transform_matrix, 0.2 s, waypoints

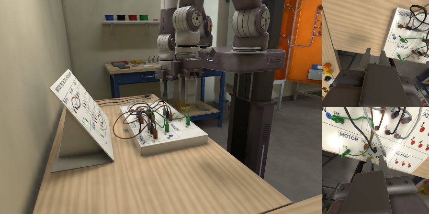R 325 18 966, 1 1 -100, 51 -86 0, 24. L 364 303 1032, -1 0 -100, 2 -100 0, 30. Base. Camera 635 876 1210, -29 -90 -31, -95 32 -3
right matrix: 0.862 0.507 0.005 0.325 0.507 -0.862 0.007 0.018 0.008 -0.003 -1.000 0.966; gripper: 0.024
left matrix: 1.000 0.016 -0.008 0.364 0.016 -1.000 0.000 0.303 -0.008 0.000 -1.000 1.032; gripper: 0.030
base: 0.000 0.000 0.000

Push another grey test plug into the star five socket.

right matrix: 0.858 0.514 -0.010 0.319 0.514 -0.858 0.009 -0.001 -0.004 -0.013 -1.000 0.996
left matrix: 1.000 0.015 -0.009 0.364 0.015 -1.000 -0.002 0.302 -0.009 0.001 -1.000 1.032
base: 0.000 -0.001 -0.001
